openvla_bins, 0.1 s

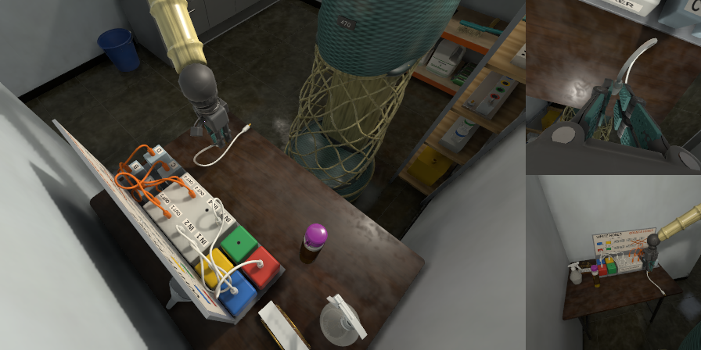R -129 -117 833, 11 44 89, -71 -59 38, 15. Base. Camera 801, -4 -51 -86

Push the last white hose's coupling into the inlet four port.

126 141 112 113 115 136 0 128 128 128
